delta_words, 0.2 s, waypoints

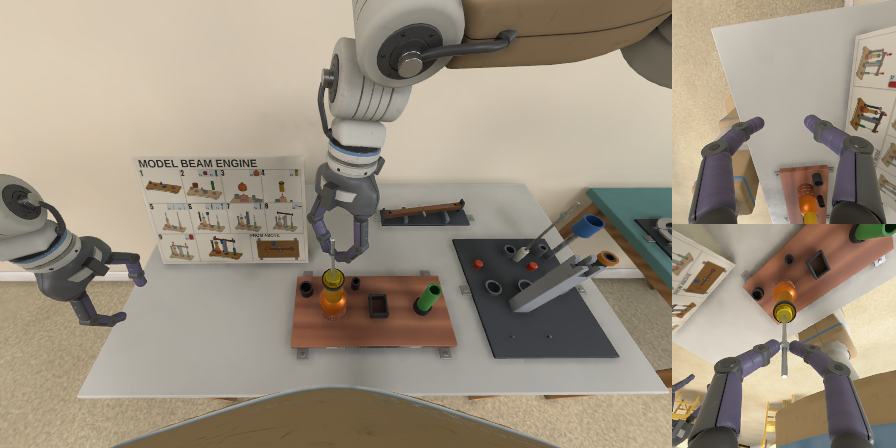R -3 333 211, -14 97 -18, 78 0 -63, 9, tips 0 -12 146, 0 13 146. L -371 433 172, 0 100 0, 8 0 100, 47, tips 0 32 146, 0 -31 147. Base. Head 0 52. Camera 1385, 0 79 62, 100 0 0

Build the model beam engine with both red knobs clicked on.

R down 3 tipaway 0 close 9t500512495i500481491 L right 0t500500500i500499500 B500500500 E499500
